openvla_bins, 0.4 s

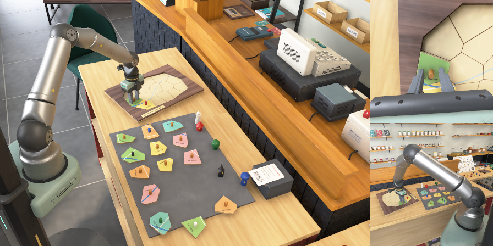R -248 -117 1829, -1 76 65, 62 -50 60, 30. Base. Camera 1134, 1 -76 -65

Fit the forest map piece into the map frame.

132 118 112 128 128 128 70 128 128 128
